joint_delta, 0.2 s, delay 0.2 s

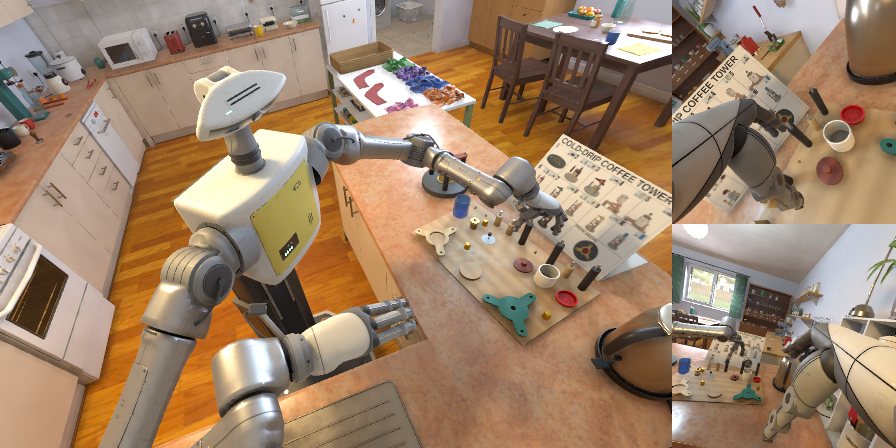R joints 11 71 10 138 -87 45 -157, 410 -168 417, 18 61 -77, 74 43 52, 104, tips 9 -10 133, 25 112 135, 7 113 135, -11 113 131. L joints 34 56 -33 103 33 -80 61, 689 412 167, -1 1 -100, -93 -37 1, 92, tips 10 3 133, 25 -105 136, 7 -106 135, -11 -43 71. Torso joints 880. Base. Camera 529 -396 927, -40 58 -71, 88 45 -13

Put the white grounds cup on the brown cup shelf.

R499500501501501500500500t500500500i500500500m500500500r500500500 L557398446379436527520501t500500500i501500500m500500500r500500500 B500500500
